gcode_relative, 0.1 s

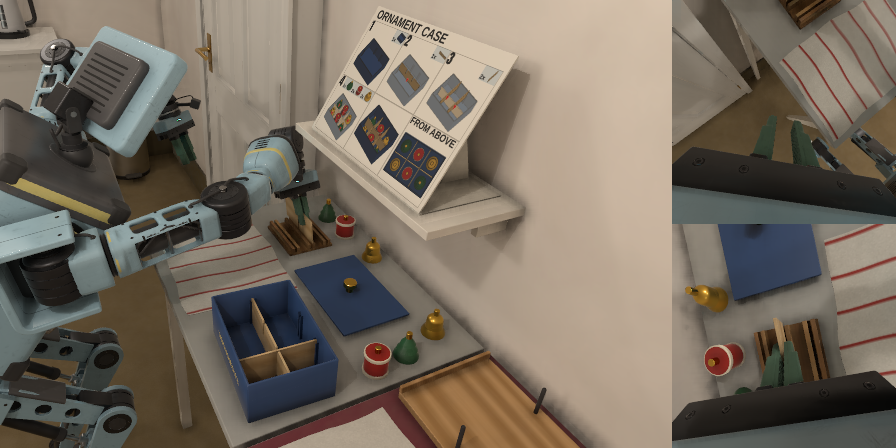R 668 -80 857, 11 -37 -92, -99 -3 -11, 3. L 450 224 931, 25 -33 -91, -75 -66 3, 22. Base. Camera 147 -1172 1587, 42 74 -52, 89 -46 7

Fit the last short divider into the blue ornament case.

T1 G91 G1 X-0.5 Y0.0 Z1.9 A-0.1 B-2.6 C0.0 S0.3
